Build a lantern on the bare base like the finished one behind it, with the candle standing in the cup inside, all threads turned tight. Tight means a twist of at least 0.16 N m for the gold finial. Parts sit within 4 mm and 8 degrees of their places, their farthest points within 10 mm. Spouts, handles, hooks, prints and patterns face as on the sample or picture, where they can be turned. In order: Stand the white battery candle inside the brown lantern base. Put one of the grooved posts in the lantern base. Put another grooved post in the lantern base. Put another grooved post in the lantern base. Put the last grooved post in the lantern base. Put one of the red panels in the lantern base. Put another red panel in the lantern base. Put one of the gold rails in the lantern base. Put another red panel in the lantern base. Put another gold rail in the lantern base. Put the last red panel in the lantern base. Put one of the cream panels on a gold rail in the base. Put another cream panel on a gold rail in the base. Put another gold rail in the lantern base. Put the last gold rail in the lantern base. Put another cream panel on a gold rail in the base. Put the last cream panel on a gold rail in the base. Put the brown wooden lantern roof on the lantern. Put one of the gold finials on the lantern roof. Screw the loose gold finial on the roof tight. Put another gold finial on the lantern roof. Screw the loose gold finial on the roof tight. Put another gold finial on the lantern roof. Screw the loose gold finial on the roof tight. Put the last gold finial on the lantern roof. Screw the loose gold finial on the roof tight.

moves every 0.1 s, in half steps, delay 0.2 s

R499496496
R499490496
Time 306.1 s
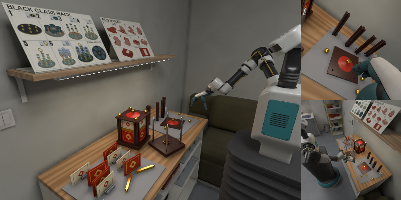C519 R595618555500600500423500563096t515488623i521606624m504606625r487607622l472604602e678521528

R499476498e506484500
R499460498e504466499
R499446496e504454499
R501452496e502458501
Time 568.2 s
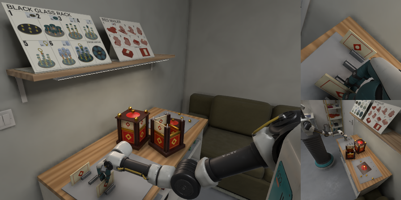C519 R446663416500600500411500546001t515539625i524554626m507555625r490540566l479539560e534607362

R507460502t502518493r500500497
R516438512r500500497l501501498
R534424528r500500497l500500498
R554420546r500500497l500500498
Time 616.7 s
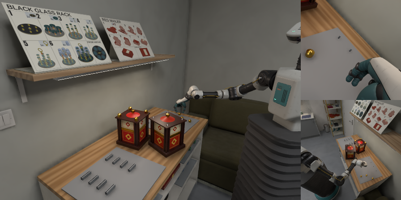C519 R569649601500600499406500533040t515519624i524575625m506574625r490541566l478539560e670595573

R534554580
R530548566
R520536544
R513522524
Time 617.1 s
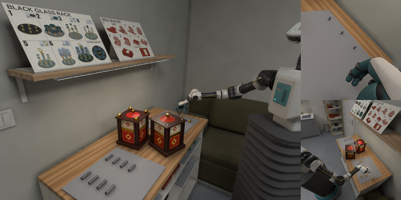C519 R576661619500600499406500533040t515519624i524575625m506574625r490541566l478539560e667596572

R506510507
hold
hold
hold
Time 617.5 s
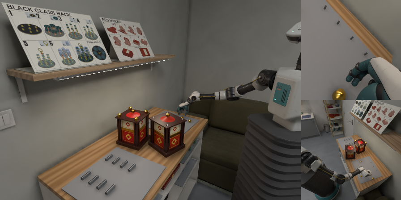C519 R578666624500600499406500533040t515519624i524575625m506574625r490541566l478539560e664597570

hold
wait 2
R502496493
hold
hold
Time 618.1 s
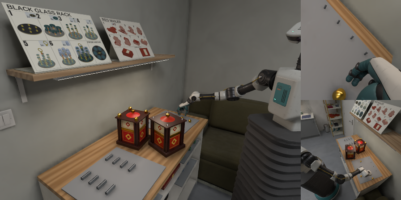C519 R578666624500600500406500534040t515519624i524575625m506574625r490541566l478539560e664597570

R501494498
hold
R501496498t500504500i500495500m500496500
R501502496
R501512496i500495500m500496500
R501524496t499503500m500497500
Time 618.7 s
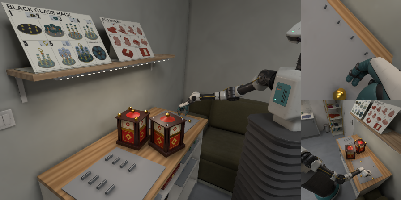C519 R578666624500600500406500534036t516521624i524572625m506572625r490541566l478539560e664597570

R499532496t500506499i500497499m500497499r500500499l501500499
R501530496t500502500i500499500m500499500r500499500l501500500
R501520496t500505499i500497499m500498499r500500499l500500499
R503508495t500501501i500497501m500497501r500500501l500501500
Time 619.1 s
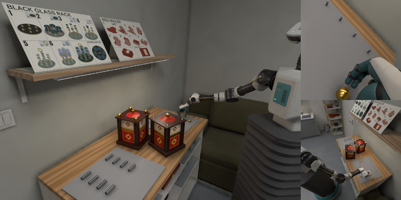C519 R578671624500600499406500534027t515526624i524568625m506568624r490541566l479539559e660600567

R501502498t500502501
Rt500499500i500501500m500501500
Rt501512497i499494498m500495498r500500498l500500499
R503496495t501518495i499491497m500491497r500500497l501500497
